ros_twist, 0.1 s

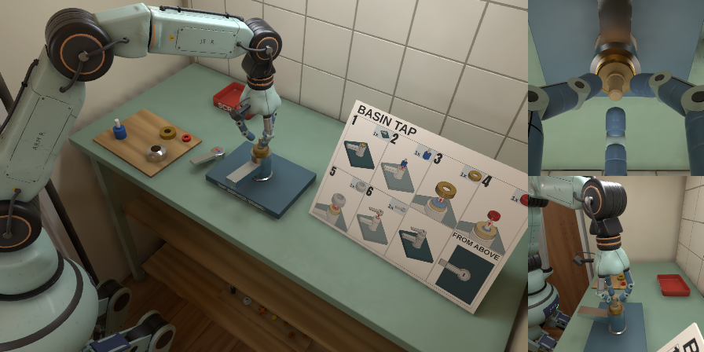R 479 -243 153, 0 -1 -100, 49 87 0, 27, tips 0 -22 147, 19 11 146, -19 10 147. Base. Camera -186 -751 823, 58 43 -69, 60 -80 0

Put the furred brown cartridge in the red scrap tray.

twist: {linear: {x: -0.001, y: 0.000, z: -0.026}, angular: {x: 0.00, y: 0.00, z: 0.00}}
gripper: {position: 0.027}
thumb: {thumb_x: 0.000, thumb_y: 0.000, thumb_z: 0.000}
index: {index_x: 0.000, index_y: 0.000, index_z: 0.000}
middle: {middle_x: 0.000, middle_y: 0.000, middle_z: 0.000}
cmd_vel: {linear: {x: 0.000, y: 0.000}, angular: {z: 0.00}}
